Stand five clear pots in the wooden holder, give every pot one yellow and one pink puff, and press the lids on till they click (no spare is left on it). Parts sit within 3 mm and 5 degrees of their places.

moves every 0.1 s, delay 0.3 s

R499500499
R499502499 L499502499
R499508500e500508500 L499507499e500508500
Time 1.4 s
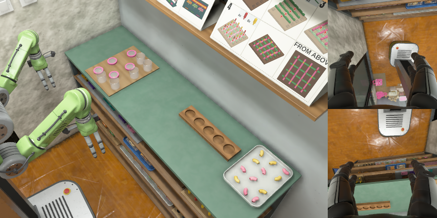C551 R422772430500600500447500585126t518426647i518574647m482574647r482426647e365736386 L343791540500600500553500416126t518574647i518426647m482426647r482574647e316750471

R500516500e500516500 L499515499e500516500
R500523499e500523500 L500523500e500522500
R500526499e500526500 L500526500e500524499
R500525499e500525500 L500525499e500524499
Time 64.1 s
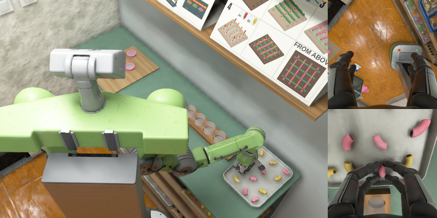C551 R587827426500600500420500440008t518489647i518512647m482512647r482488647e514770404 L360816462500600500600500497126t518574647i518426647m482426647r482574647e401777402

R500501499t500508495i500486493m500487493r500513493
Rm500487494r500513494
hold
Rt500507497i500489495
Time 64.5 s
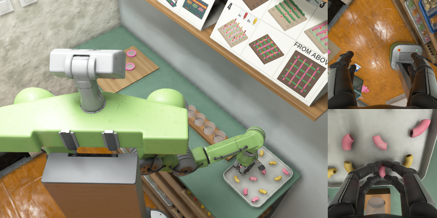C551 R587827426500600500420500440004t518490646i518510646m482510646r482489646e514770404 L359816462500600500600500497126t518574647i518426647m482426647r482574647e401777402

hold
R499497500
R499487501
R498475503
R495466511
R491463520500499500500
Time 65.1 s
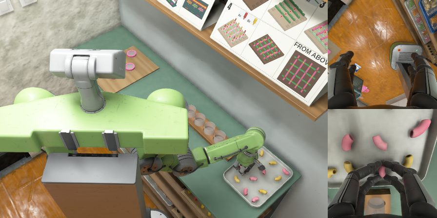C551 R587827426500600500420500440003t519491645i518509646m482510646r482490646e514770404 L360816462500600500600500497126t518574647i518426647m482426647r482574647e401777402

R486469533
R481480543500498501500
R480492546500498501500
R483500541
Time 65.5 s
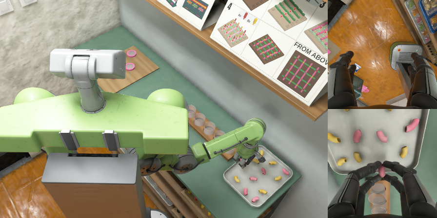C551 R585813432501600500420501439002t519491645i518509646m482510646r482490646e514765405 L360816462500600500600500497126t518574647i518426647m482426647r482574647e401777402

R488507528500499500500
R493510516
R496508506
hold
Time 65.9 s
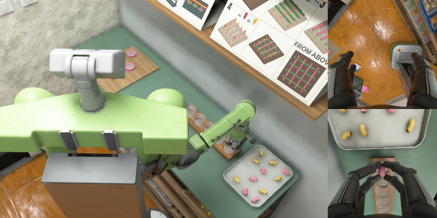C551 R577810450500600499422500438002t519491645i518509646m482510646r482490646e514765409 L359816462500600500600500497126t518574647i518426647m482426647r482574647e401777402

hold
R500499499
hold
hold
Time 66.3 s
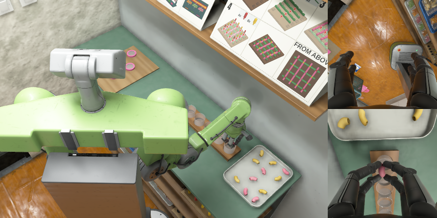C551 R576813453500600500422500438002t519491645i518509646m482510646r482490646e514766410 L360816462500600500600500497126t518574647i518426647m482426647r482574647e401777402

hold
R501499499
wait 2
R499500499
hold
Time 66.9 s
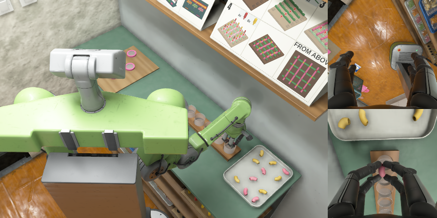C551 R576813453500600500422500438002t519491645i518509646m482510646r482490646e514766410 L360816462500600500600500497126t518574647i518426647m482426647r482574647e401777402

Rt500503499i500495498m500494498r500506498
Rt500499500i500499500m500499500r500501500
Ri500501500m500501500r500499500
Rt500499500i500502500m500502500r500499500
Rt500498500i500502500m500502500r500498500
Rt500497500i500503500m500503500r500497500
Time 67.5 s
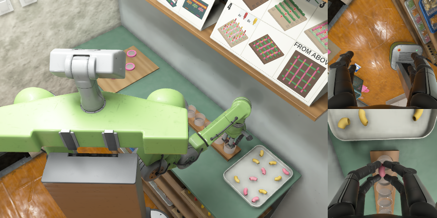C551 R576813453500600500422500437005t519489646i518510646m482511646r482489647e514766410 L359816462500600500600500497126t518574647i518426647m482426647r482574647e401777402

Rt500492500i500508500m500507500r500492500
Rm500507500r500493500
Rr500495500
hold
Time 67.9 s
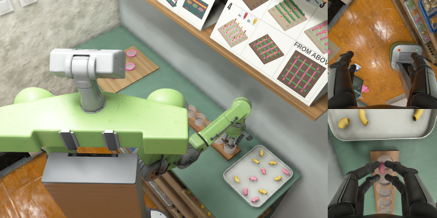C551 R576813453500600500422500437012t519486646i518514646m482514646r482485646e514766410 L359816462500600500600500497126t518574647i518426647m482426647r482574647e401777402

R504496496500499500500
R512491492500497500500
R525492484500493500500t500499500
R540498475500489501500
